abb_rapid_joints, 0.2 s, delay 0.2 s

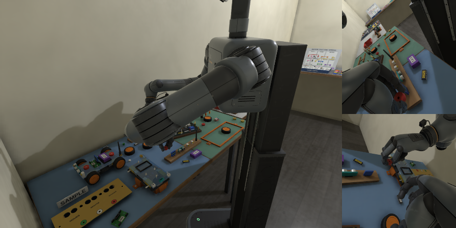R joints -3 49 -16 123 75 -75 -51, 408 -198 122, 0 1 -100, 11 99 1, 31, tips 17 14 109, 27 79 110, 6 44 75, -13 40 67. L joints 64 41 -93 93 -67 53 91, 338 -24 100, 0 0 -100, 71 70 0, 14, tips 16 -33 122, 25 -64 124, 6 -64 124, -13 -42 57. Torso joints 788. Base. Camera 295 733 632, 1 -91 -42, -100 0 -4
T_ROB_R: MoveAbsJ [-2.7,48.6,-15.9,123.4,74.6,-74.8,-51.3], vmax, fine, tool0;
T_ROB_R: g_MoveTo 31.4;
T_ROB_R: Set_thumb [17.1,13.7,109.2];
T_ROB_R: Set_index [26.9,79.1,110.1];
T_ROB_R: Set_middle [5.6,44.0,74.8];
T_ROB_R: Set_ring [-13.1,40.2,66.7];
T_ROB_L: MoveAbsJ [63.6,40.6,-93.4,92.7,-66.6,52.5,91.3], vmax, fine, tool0;
T_ROB_L: g_MoveTo 14.4;
T_ROB_L: Set_thumb [16.2,-33.0,122.0];
T_ROB_L: Set_index [25.0,-63.6,123.7];
T_ROB_L: Set_middle [5.6,-64.3,124.1];
T_ROB_L: Set_ring [-13.5,-42.1,56.9];
Set_torso [787.5];
Set_base [0.0,0.0,0.0];

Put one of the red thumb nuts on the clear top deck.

T_ROB_R: Set_thumb [17.0,13.2,109.2];
T_ROB_R: Set_index [27.0,79.3,110.9];
T_ROB_R: Set_middle [5.6,44.0,74.9];
T_ROB_R: Set_ring [-13.2,40.2,66.7];
T_ROB_L: MoveAbsJ [61.3,45.9,-89.9,87.2,-62.1,49.5,93.3], vmax, fine, tool0;
T_ROB_L: g_MoveTo 0.4;
T_ROB_L: Set_thumb [22.4,-70.1,101.5];
T_ROB_L: Set_index [23.1,-43.4,115.3];
T_ROB_L: Set_middle [5.6,-42.1,112.2];
T_ROB_L: Set_ring [-13.3,-41.3,57.1];
